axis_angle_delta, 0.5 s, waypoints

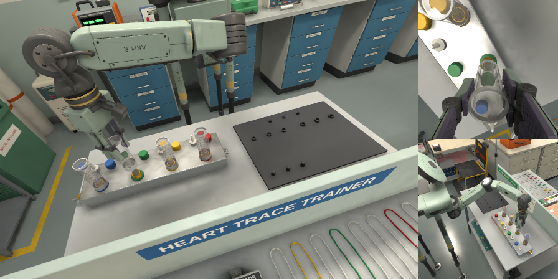R 648 -356 181, 0 0 -100, 86 -51 0, 35. Base. Camera 1040 -175 521, -69 11 -71, 26 96 -11

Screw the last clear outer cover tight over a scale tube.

position: 0.1 0.1 -3.5; rotation: 0.00 0.00 -1.00 13.7; gripper: 2.9
base: 0.0 0.0 0.0
